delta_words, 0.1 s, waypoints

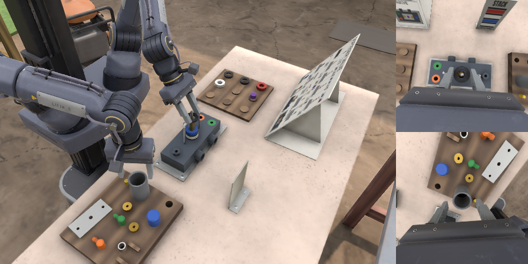R -157 674 472, 0 100 0, -100 0 4, 66. L -11 660 682, 42 87 -27, -54 0 -84, 39. Base. Camera 806, 1 73 68, 100 -1 0

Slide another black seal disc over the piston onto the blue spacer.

R up 1 ccw 1 L down 10 tipaway 0 close 12 B500500500
